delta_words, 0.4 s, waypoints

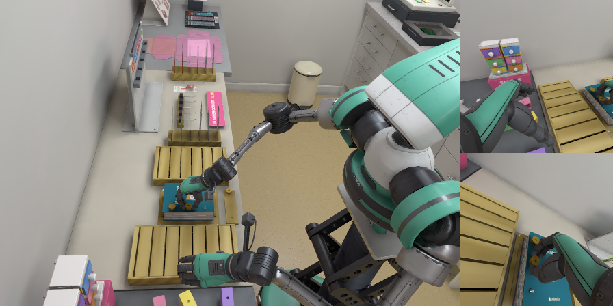R -55 966 822, 0 100 -1, -97 0 25, 15, tips 14 34 124, 23 65 125, 5 64 124, -9 40 59, -21 40 54. L 6 830 526, -10 83 55, 99 1 16, 96, tips 15 12 123, 21 -106 124, 4 -106 125, -13 -107 122, -28 -104 102. Base. Camera 1001, 6 65 75, 100 -9 0

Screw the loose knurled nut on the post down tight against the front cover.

R left 2 up 2 near 1 cw 44 close 14t501503499i500499500m500499499r500500500l500500499 L right 0 B500500500
